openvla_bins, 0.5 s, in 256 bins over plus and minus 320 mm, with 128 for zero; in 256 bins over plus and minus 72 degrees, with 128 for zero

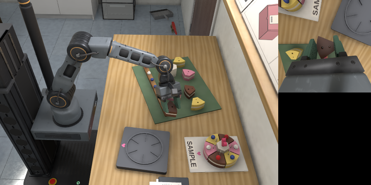R 139 63 1163, 21 94 27, -92 28 -28, 47. Base. Camera 1002, 0 -70 -72

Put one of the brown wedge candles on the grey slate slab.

100 163 112 117 105 92 114 128 128 128
